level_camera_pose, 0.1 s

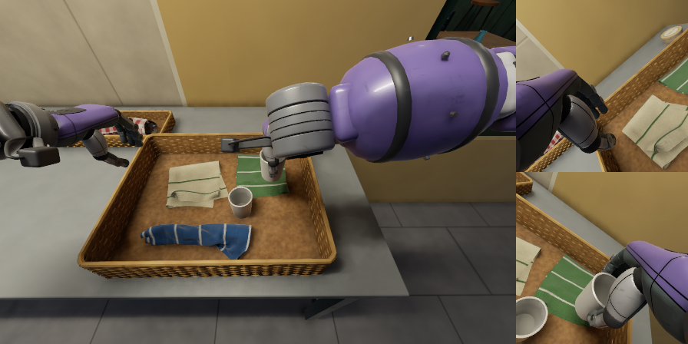R 30 313 309, 0 99 10, 0 -10 99, 48, tips 14 15 124, 21 78 125, 4 79 125, -12 72 122. L -261 272 296, 5 97 24, -21 24 -95, 34, tips 15 -23 124, 21 -71 126, 4 -71 126, -12 -72 122. Base. Head 0 49. Camera 466, 0 75 66, 100 0 0
R507578327500599510500490599048t500500500i500500500m500500500r500500500 L435568324505597524479524405034t500500500i500500500m500500500r500500500 B500500500 E500500

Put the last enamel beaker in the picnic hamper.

R506581322500599510500490599033t500512498i500493499m500496499 Lt500499501
